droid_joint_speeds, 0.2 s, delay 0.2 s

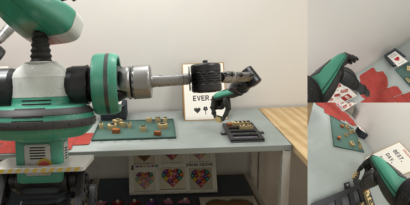R joints 69 95 -70 62 145 -77 -94, 411 -605 75, 13 10 -99, 62 77 16, 11, tips 15 28 124, 15 64 125, 6 44 64, -10 42 56, -22 42 51. L joints 115 15 -55 73 58 -108 46, 587 50 401, 0 0 -100, -100 0 0, 96, tips 15 12 123, 21 -106 124, 4 -106 125, -13 -107 122, -28 -104 102. Torso joints 185. Base. Camera -1196 -367 551, 97 2 -25, 1 -100 -4

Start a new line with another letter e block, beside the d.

[0.05, 0.31, -0.33, 0.11, 0.29, 0.91, 0.49, 1.00, 0.000, 0.000, 0.000, 0.000, 0.000, 0.000, 0.000, 0.000, 0.000, 0.000, 0.000, 0.000, 0.000, 0.000, 0.000, -0.02, 0.01, 0.00, 0.01, 0.00, 0.01, 0.00, 0.00, 0.000, 0.000, 0.000, 0.000, 0.000, 0.000, 0.000, 0.000, 0.000, 0.000, 0.000, 0.000, 0.000, 0.000, 0.000, 0.005, 0.000, 0.000, 0.00]
